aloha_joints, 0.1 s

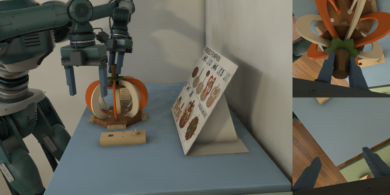R joints 96 56 -87 98 -86 97 -50, 473 -290 229, 0 0 -100, 100 4 0, 82. L joints 103 44 -102 118 -73 69 143, 369 90 198, -9 -30 -95, 96 -29 0, 26. Torso joints 405. Base. Camera 911 -1013 455, -34 89 -29, 94 34 -6
[1.791, 0.770, -1.773, 2.066, -1.270, 1.196, 2.503, 0.24, 1.669, 0.978, -1.526, 1.708, -1.497, 1.690, -0.871, 0.74, 0.405, 0.000, 0.000, 0.000]

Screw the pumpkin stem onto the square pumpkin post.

[1.791, 0.770, -1.773, 2.066, -1.270, 1.196, 2.503, 0.38, 1.670, 0.978, -1.526, 1.708, -1.497, 1.690, -0.871, 0.74, 0.405, 0.000, 0.000, 0.000]
